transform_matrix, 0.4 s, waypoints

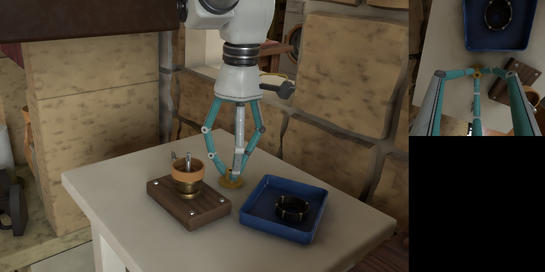R 615 -95 786, 0 0 -100, -99 15 0, 15, tips 0 -13 199, 12 7 199, -13 7 200. Base. Camera 162 -511 1130, 62 67 -41, 75 -66 4
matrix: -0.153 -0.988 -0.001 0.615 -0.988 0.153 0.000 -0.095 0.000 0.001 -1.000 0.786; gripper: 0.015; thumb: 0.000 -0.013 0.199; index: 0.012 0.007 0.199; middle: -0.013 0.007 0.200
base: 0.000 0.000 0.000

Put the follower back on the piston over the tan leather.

matrix: -0.140 -0.990 -0.001 0.605 -0.990 0.140 0.001 -0.095 -0.001 0.001 -1.000 0.840; gripper: 0.002; thumb: 0.000 -0.003 0.195; index: -0.002 0.000 0.194; middle: 0.001 -0.001 0.194
